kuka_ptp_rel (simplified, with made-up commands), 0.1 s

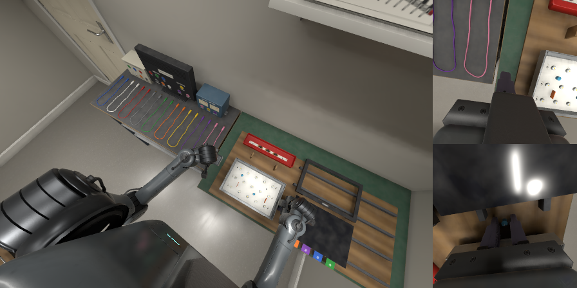R joints -8 0 2 99 9 -90 -108, 380 -271 26, 0 0 -100, -99 -10 0, 25. L joints -13 7 -12 119 -33 -91 53, 373 162 120, 25 3 -97, 10 -100 0, 0. Torso joints 611. Base. Camera 206 32 868, 30 21 -93, 58 -82 0

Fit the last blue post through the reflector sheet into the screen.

R: PTP_REL {A1 0.00, A2 -0.03, A3 0.00, A4 -0.07, A5 -0.01, A6 0.00, A7 -0.02}
R: GRIP(0.0)
